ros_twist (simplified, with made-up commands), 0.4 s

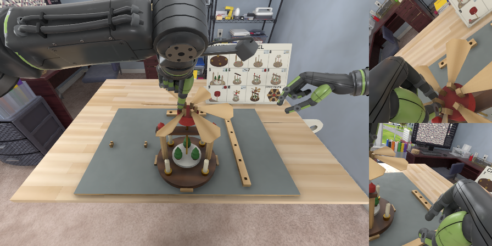R 471 -286 239, -2 55 -83, 71 59 37, 4, tips 15 33 124, 15 61 125, 6 44 74, -10 41 66, -22 39 59. L 444 9 269, 5 7 -100, -100 -6 -6, 0, tips 15 -37 124, 17 -55 126, 7 -45 63, -10 -43 56, -22 -42 51. Base. Head 0 42. Camera 107 -2 500, 74 0 -67, 0 -100 0

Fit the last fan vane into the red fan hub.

right_twist: {linear: {x: 0.000, y: 0.000, z: 0.000}, angular: {x: 0.00, y: 0.00, z: 0.00}}
right_gripper: {position: 0.005}
right_thumb: {thumb_x: 0.000, thumb_y: 0.000, thumb_z: 0.000}
right_index: {index_x: 0.000, index_y: 0.000, index_z: 0.000}
right_middle: {middle_x: 0.000, middle_y: 0.000, middle_z: 0.000}
right_ring: {ring_x: 0.000, ring_y: 0.000, ring_z: 0.000}
right_little: {little_x: 0.000, little_y: 0.000, little_z: 0.000}
left_twist: {linear: {x: 0.000, y: 0.001, z: -0.018}, angular: {x: 0.01, y: 0.01, z: 0.00}}
left_gripper: {position: 0.000}
left_thumb: {thumb_x: 0.000, thumb_y: 0.000, thumb_z: 0.000}
left_index: {index_x: 0.000, index_y: 0.000, index_z: 0.000}
left_middle: {middle_x: 0.000, middle_y: 0.000, middle_z: 0.000}
left_ring: {ring_x: 0.000, ring_y: 0.000, ring_z: 0.000}
left_little: {little_x: 0.000, little_y: 0.000, little_z: 0.000}
cmd_vel: {linear: {x: 0.000, y: 0.000}, angular: {z: 0.000}}
head: {pan: 0.00, tilt: 0.00}
